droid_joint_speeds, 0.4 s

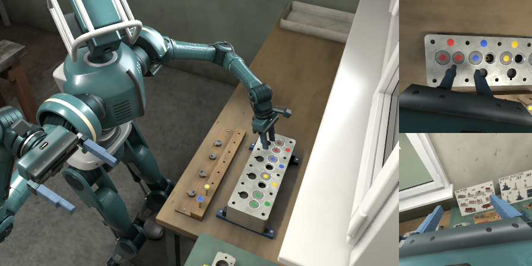R joints 15 80 58 121 -98 92 25, 344 -451 588, 96 -5 -27, -6 -100 -2, 110. L joints 69 45 -70 94 -115 79 34, 557 220 151, 31 -7 -95, -20 -98 1, 42. Torso joints 430. Base. Camera 688 -745 1142, -28 64 -71, 91 42 2

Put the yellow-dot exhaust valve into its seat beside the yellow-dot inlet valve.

[0.00, 0.00, 0.00, 0.00, 0.00, 0.00, 0.00, 0.00, 0.01, -0.27, -0.15, 0.46, -0.17, 0.17, 0.53, 0.62, 0.000, 0.000, 0.000, 0.000]
